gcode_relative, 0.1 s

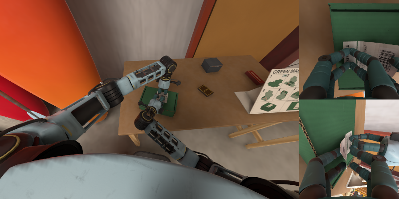R 459 5 117, 84 -28 -46, 46 -5 89, 13, tips 19 -20 129, 19 10 127, -19 9 127, -19 -15 129. L 536 -5 96, 0 -1 -100, -99 11 0, 0, tips 19 6 131, 19 -5 131, -19 -4 130, -19 7 130. Base. Head 10 57. Camera 119 13 633, 54 9 -84, 17 -98 0

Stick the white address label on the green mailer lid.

T1 G91 G1 X0.0 Y0.0 Z0.0 A0.0 B0.0 C0.0 S19.4
